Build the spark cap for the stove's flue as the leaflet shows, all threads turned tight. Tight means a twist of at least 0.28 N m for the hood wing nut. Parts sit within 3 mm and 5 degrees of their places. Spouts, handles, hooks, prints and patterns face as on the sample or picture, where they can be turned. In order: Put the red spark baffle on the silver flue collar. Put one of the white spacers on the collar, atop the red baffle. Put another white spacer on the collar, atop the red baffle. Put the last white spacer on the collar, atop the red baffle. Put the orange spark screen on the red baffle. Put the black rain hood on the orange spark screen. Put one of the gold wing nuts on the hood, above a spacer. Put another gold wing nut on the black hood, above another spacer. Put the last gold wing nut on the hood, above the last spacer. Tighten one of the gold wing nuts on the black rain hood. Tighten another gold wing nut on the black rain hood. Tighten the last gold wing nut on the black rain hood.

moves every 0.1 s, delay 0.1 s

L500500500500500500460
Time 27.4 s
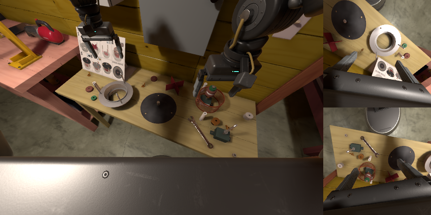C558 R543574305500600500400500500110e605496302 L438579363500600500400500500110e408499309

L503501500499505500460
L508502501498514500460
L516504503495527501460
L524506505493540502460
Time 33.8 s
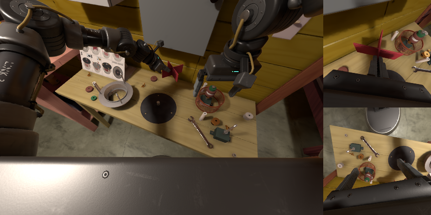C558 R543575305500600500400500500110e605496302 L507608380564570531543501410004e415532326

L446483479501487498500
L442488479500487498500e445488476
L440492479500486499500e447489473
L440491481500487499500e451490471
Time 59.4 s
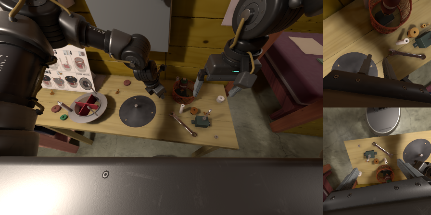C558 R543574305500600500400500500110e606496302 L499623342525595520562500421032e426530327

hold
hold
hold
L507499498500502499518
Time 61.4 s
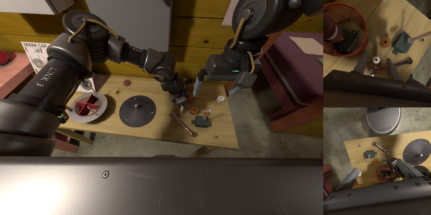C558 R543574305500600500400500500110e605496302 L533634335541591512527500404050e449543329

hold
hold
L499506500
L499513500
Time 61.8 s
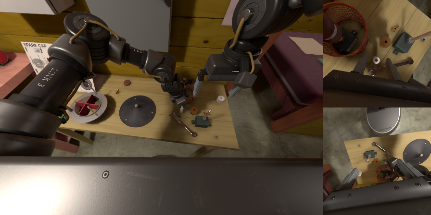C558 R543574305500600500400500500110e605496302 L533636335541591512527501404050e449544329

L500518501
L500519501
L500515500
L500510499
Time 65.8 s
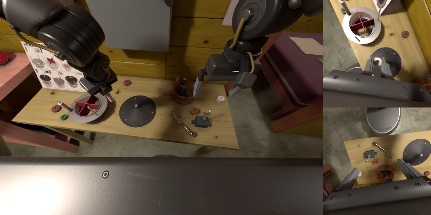C558 R543574305500600500400500500110e605496302 L430597325467591525559499581020e406493304

L446505485500472501500e464508489
L460511489500479501500e474512495
L475513493500487501500
L490510497
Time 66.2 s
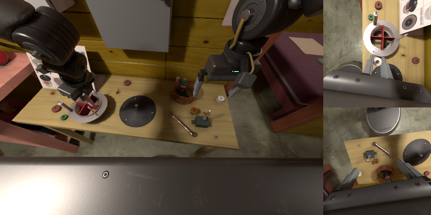C558 R543574305500600500400500500110e606496302 L411600319460591512528499596020e395497301

L498504499
L500501499
L500501499500500500500
hold
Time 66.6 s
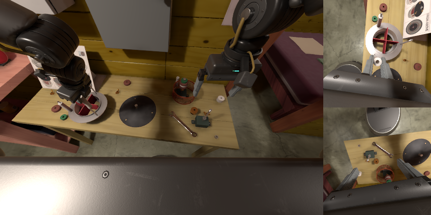C558 R543574305500600500400500500110e605496301 L409602319459591511525500597020e394498302

hold
hold
hold
L498500500
L495500501
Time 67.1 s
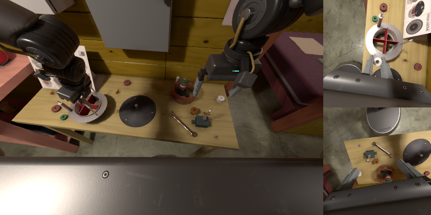C558 R543574305500600500400500500110e605496302 L409602319459591511525500597020e394498302

L494500501
L494500502
L494500501
L494501501
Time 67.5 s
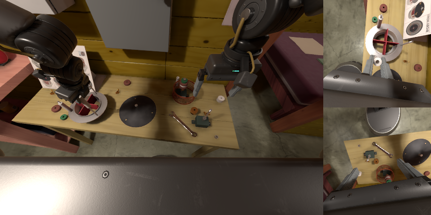C558 R543574305500600500400500500110e605496301 L407602319459591511525500597020e392499301

L495502501
L496504501
L498505500
L500506500
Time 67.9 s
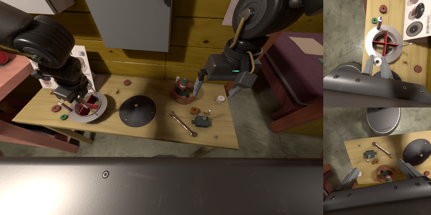C558 R543574305500600500400500500110e605496302 L405604320459591511525500597020e390500301

L500506500
L500506500
L500506500
L500506500
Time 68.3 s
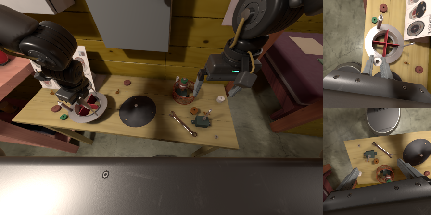C558 R543574305500600500400500500110e605496302 L405606320459591511525500597020e390502303

L500505500
L500505500
L500500500
hold
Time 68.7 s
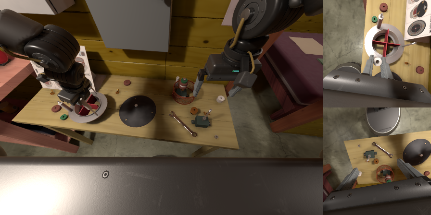C558 R543574305500600500400500500110e605496302 L405607320459590511525499597020e391504304

L499499500
hold
hold
hold
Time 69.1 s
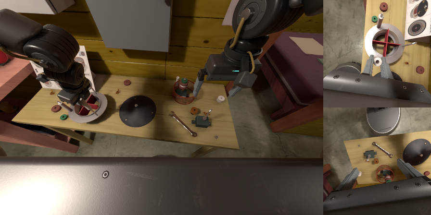C558 R543574305500600500400500500110e605496301 L405607320459591511525500597020e390503303

hold
L501500500
hold
L501500500
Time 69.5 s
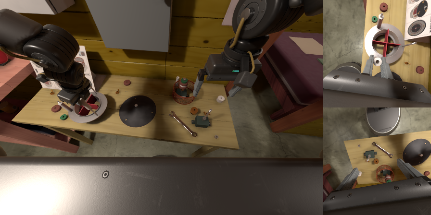C558 R543574305500600500400500500110e605496301 L405607320459591511525500597020e391503304

hold
hold
L499500501
hold
L499499500
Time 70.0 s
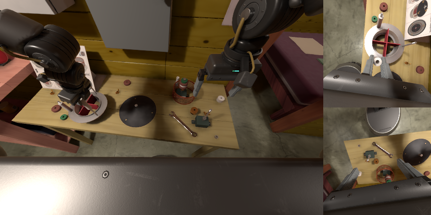C558 R543574305500600500400500500110e605496302 L405607320459591511525500597020e390503304

L499499499
hold
L500500499
L500500499
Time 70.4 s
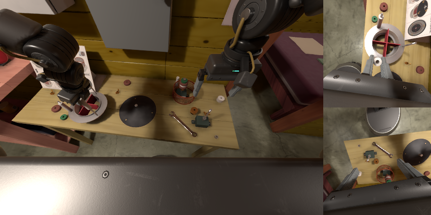C558 R543574305500600500400500500110e605496302 L405607320460591511525500597020e390503303

hold
L501500499
L501502500
L500503500
hold
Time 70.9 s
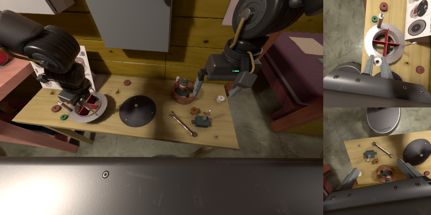C558 R543574305500600500400500500110e605496302 L405608320459591511525500597020e391504304

L500501500
hold
hold
L500506500
L500513500
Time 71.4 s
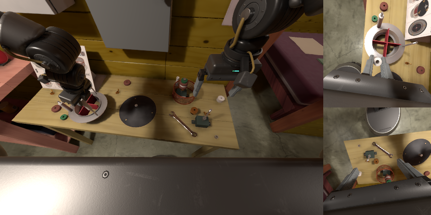C558 R543574305500600500400500500110e605496302 L405608320459591511525500597020e391505305

L500521500
L500526500
L500528500
L500528500
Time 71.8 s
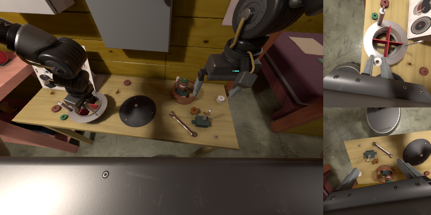C558 R543574305500600500400500500110e605496301 L405617320459591511525500597020e392513310

L500523500
L500518499
L500511500e504507505
L500507500500500500512
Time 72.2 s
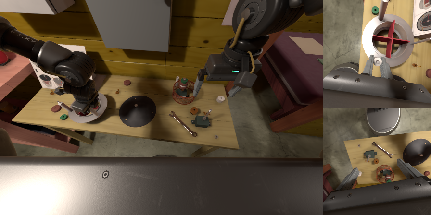C558 R543574305500600500400500500110e605496301 L405626320459591511525500597020e393520314

hold
hold
hold
hold
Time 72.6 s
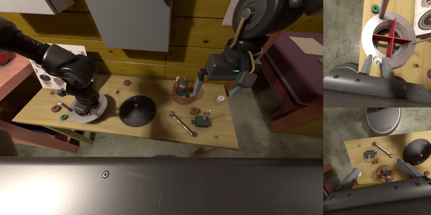C558 R543574305500600500400500500110e605496302 L405627320459591511525500597032e393520314

hold
hold
R502503505500507500460e500497498 L500492499
R503506511500515500460e499494495 L500483500500500500518
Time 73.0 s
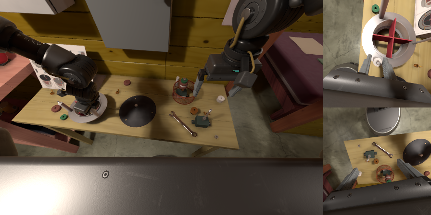C558 R543574305500600500400500503110e605496301 L405626320459591511525500597032e393519314

R505511521500527500460e498492494 L500471500
R507515528500537500500e498500501 L501465500500501501500
R509520535501548500460e498505506 L507466504500505502500
R510523539501554500460e497509509 L515474511501511503500
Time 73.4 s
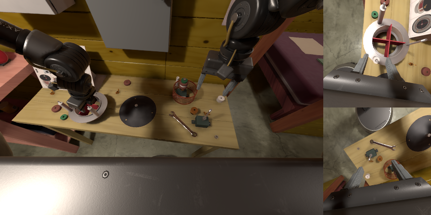C558 R546580316500600500412500548065e605495302 L406614320459590512527500596050e393509309

R511525539501556500466e497514512 L528485520502521505500
R511526537500557500500e499520516 L539495528503530507500
R510527533500557500500e501523517 L550504534504537508500
R510528531500557501500e501524516 L555511537506541508500
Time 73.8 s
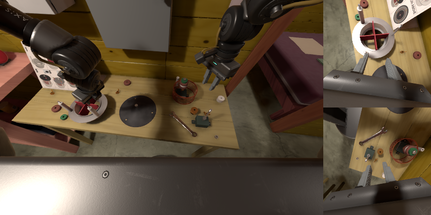C558 R550590330500600499471501596031e604502307 L420611330459586531560500580050e409507315

R509527530501557501500 L557515538508542506500e548519521
R509525531501557500500 L557516538509543505500e536522517
R508522534501556500500 L558516538510543504500e517527515
R508519537501555500500 L557516537510543502500e492534512
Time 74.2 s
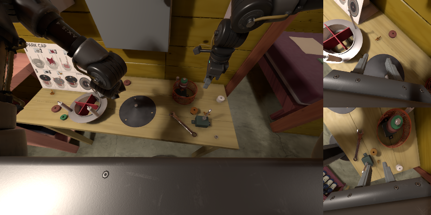C558 R553600343499600500547500588031e603511313 L443617346479578559594501533050e424515322

R508515537500548500500 L551514533509538500500
R507511534500541500500 L542512527508532499500
R506509531500536499500 L538510523508529499500
R505511527501532499500 L536510521508527498500e443544493
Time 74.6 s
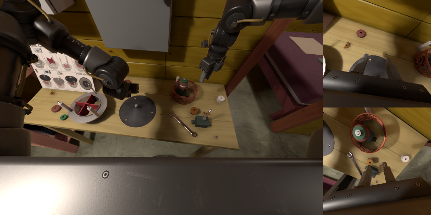C558 R556605356500600500588501547031e600518317 L462622356509572569599500487050e411529324

R505516525501528500500 L536509521507527497500
R505519523500524500500 L535508521507526497500
R505527521500522500500 L540509524507529496500
R504538518500519500500e494515506 L548511527508535494500e484539495
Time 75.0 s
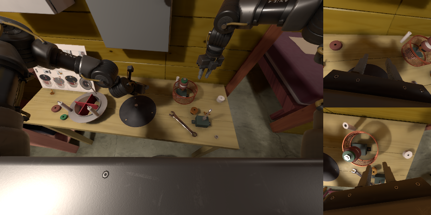C558 R558613366500600500599500512031e597526321 L477627365536565567588500453050e395546321

R503546512500513500500e494531510 L551511527508537493500
R502545506 L547509524508534493500
R501538502 L536508517505526494500
R500527500501500500500 L525505512504518495500
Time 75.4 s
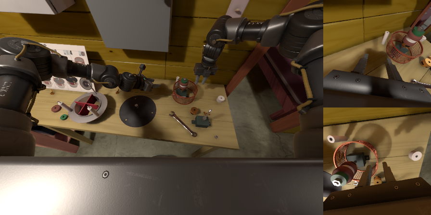C558 R559630369500600499600500501031e594537324 L495631374566556549559500420050e398557322

R499516499 L513502506502511496500
R499508499 L504501502501505498500
R500503500
L500500500
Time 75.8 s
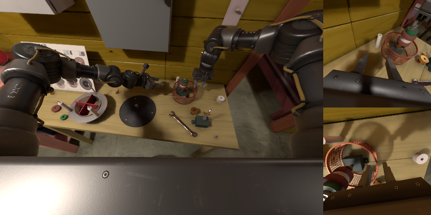C558 R559635369500600500600500501031e594540325 L499632376573553543551500414050e401559323

hold
hold
hold
R500507500
R501515500
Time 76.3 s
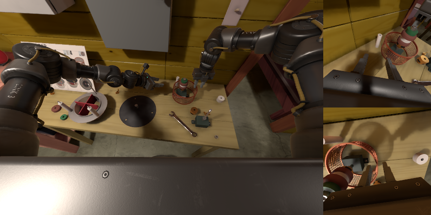C558 R559635369500600500600500501031e594541325 L498632376573553544551500414050e401559323

R501521500
R500522500
R500518500
R500511500
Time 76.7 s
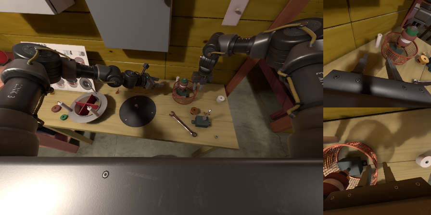C558 R559643369500600500600500501031e593546326 L498632376573553544551500414050e401559323

hold
R500501500
R500500500
R500500500500500500468
hold
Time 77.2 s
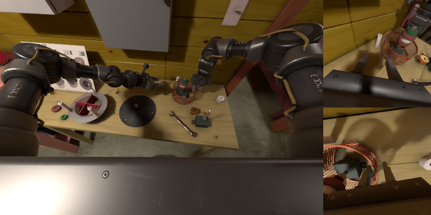C558 R559645369500600500600500501031e593547326 L498632376573553544551500414050e401559323

hold
hold
hold
hold
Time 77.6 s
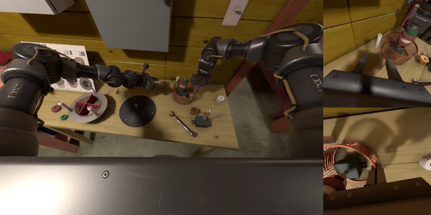C558 R559645369500600500600500501003e593547326 L498632376573553544551500414050e401559323

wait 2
R501493500
R501484500
R500472500
R499463499
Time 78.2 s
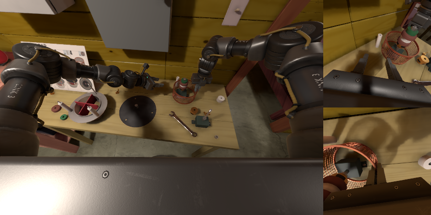C558 R559642369500600500600500501003e594544326 L498632376573553544551500414050e401559323

R499453499
R499448500
R499446500e500464493
R500447499e498460491 L501500500
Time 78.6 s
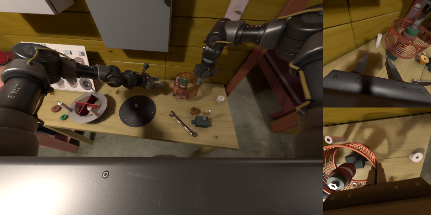C558 R559623369500600500600500501003e595532323 L498632376573553544551500414050e401559323

R498448493e499460489 L507502504
R495451486e501459486 L516506509
R492461474e506465484 L529510516500499500500
R489470464e511472484 L539514521
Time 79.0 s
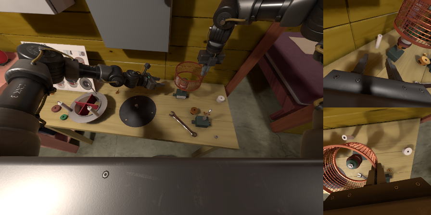C558 R558604366500600500600500501003e596516318 L503633379573553543551500414050e407562325

R486479455e512475483 L545514525
R485487452e511479485 L544512525
R484494449e510486488 L534508521500500500500
R482497449 L523506515
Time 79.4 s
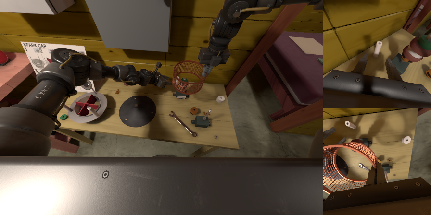C558 R553596348500600501600500501003e600508312 L519639388573553544552500414050e426568328

R483499451 L511503508
R485499456 L505502502
R489500467
R492500479 L500500500
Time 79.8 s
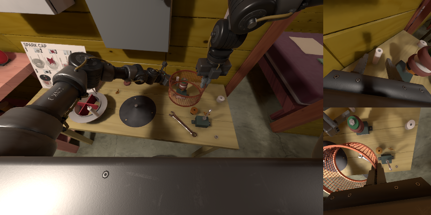C558 R547596330500600501600500501003e602506310 L524640391573553544552500414050e430570328

R495500490
R498500496
hold
hold
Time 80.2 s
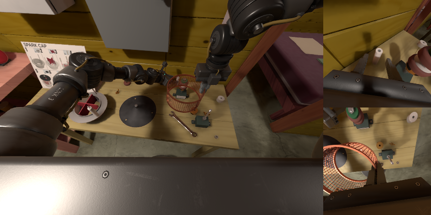C558 R545596326500600500600500501003e601506310 L524640391573553544552500414050e430570328

hold
L505501502
L510503506
L515504508
L516504509
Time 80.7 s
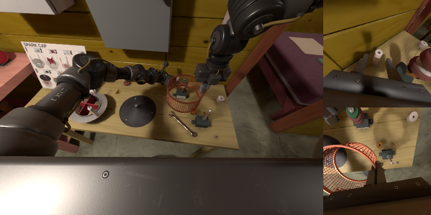C558 R545596326500600500600500501003e601506311 L527641393573553544552500414050e435572328

L512503506
L507502504
L502500502
hold
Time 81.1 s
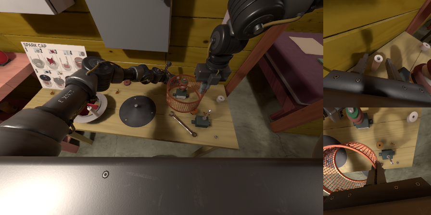C558 R545596326500600500600500501003e601506311 L530642395573553544552500414050e439573327

hold
L500499500500500500467
hold
hold
hold
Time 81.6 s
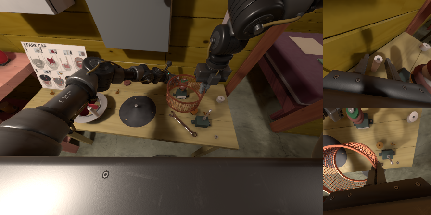C558 R545596326500600500600500501003e601506311 L530642395573553544552500414031e439573327

hold
hold
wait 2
L500493500
L498486499
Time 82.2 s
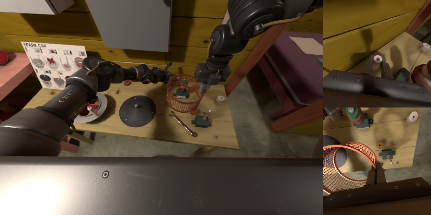C558 R545596326500600500600500501003e601506310 L530641395573553544552500414020e439573328

L489481497502500498500
L478483493503501495500
L461487490505501491500
L450492487506501488500
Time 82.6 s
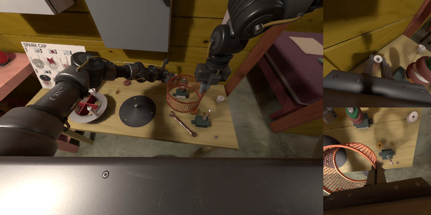C558 R545596326500600500600500501003e601506311 L522635393576547545551500414020e427570328

L442496485507501488500
L441496485507501489500e441511483
L441494485505501492500e445503482
L442489486503502495500e449494482
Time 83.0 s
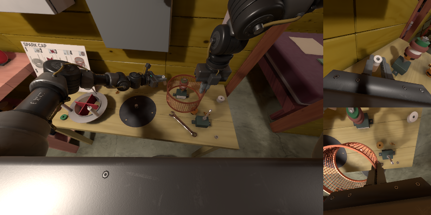C558 R546596326500600500600500501003e602506310 L500633387582532548551500414020e403573322

L442485487500502498500e450483481
L442482487499503501500e452476480
L442480487497503505500e451474476
L443478488496504507500e455469475
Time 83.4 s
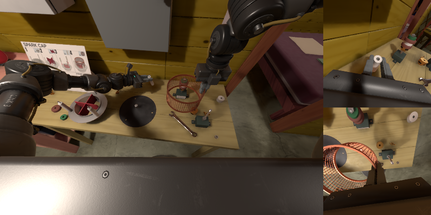C558 R545596326500600500600500501003e601506310 L477627382583533545548500412020e384566313

L443476489495504509500
L444475489495504509500
L444476489496504509500e466470472
L443476488496505508500
